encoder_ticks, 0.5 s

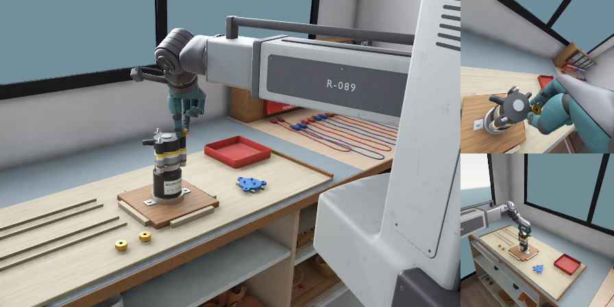R joints -35 89 85 -33 -71 62, 620 292 200, -1 -2 -100, 93 -38 0, 15, tips 17 32 122, 24 60 122, 6 63 123, -8 28 68, -16 30 60. Torso joints 710. Base. Camera -399 533 572, 87 -31 -38, -32 -95 3
1653,3062,85,1677,1242,2759,15,17,32,122,24,60,122,6,63,123,-8,28,68,-16,30,60,710,0,0,2048

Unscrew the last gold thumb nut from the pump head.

1797,3061,60,2223,1414,1738,0,15,45,117,23,56,121,5,56,120,-8,28,64,-16,31,58,710,0,0,2048
